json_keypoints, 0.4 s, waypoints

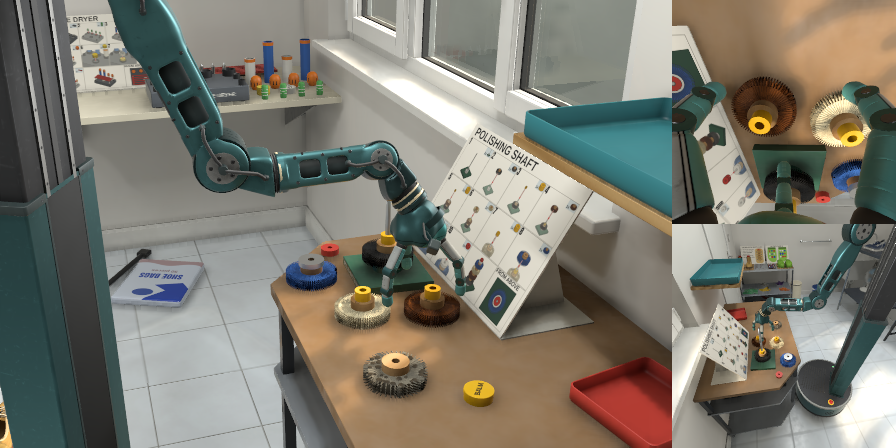R 516 143 79, 4 6 -100, -99 17 -3, 135, tips 0 -75 153, 66 38 152, -66 38 153. Base. Camera 578 -1120 749, -15 90 -40, 99 16 0
{"arm": {"points": [511.2, 136.0, 198.7, 592.3, 129.7, 81.3, 439.4, 155.5, 76.7], "thumb": [0.0, -75.5, 152.5], "index": [65.7, 37.9, 152.5], "middle": [-66.0, 38.1, 152.6]}, "base": [0.0, 0.0, 0.000]}

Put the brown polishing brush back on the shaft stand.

{"arm": {"points": [509.8, 135.1, 187.8, 591.9, 128.8, 70.6, 437.7, 154.6, 65.6], "thumb": [0.0, -76.0, 152.3], "index": [65.8, 38.4, 152.4], "middle": [-66.2, 38.0, 152.6]}, "base": [0.2, 0.0, 0.000]}
